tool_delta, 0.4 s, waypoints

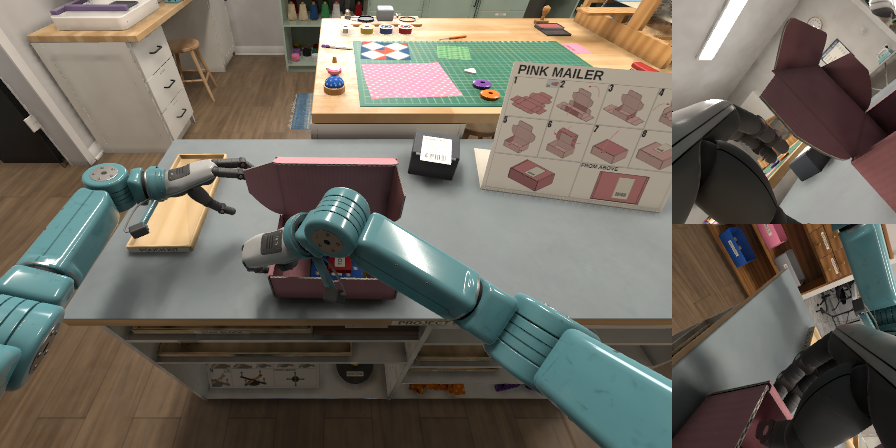R -115 460 309, -7 93 36, -100 -7 0, 17, tips 15 29 124, 21 61 125, 4 60 125. L -193 419 456, 67 71 22, -67 70 -24, 78, tips 15 0 124, 21 -93 125, 4 -94 125. Base. Head 0 48. Camera 1330, 0 74 67, 100 0 0

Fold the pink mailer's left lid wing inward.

R500500500500500500491t500506500i500493500m500500500 L504500513500499501501t500500500i500500500m500500500 B500500500
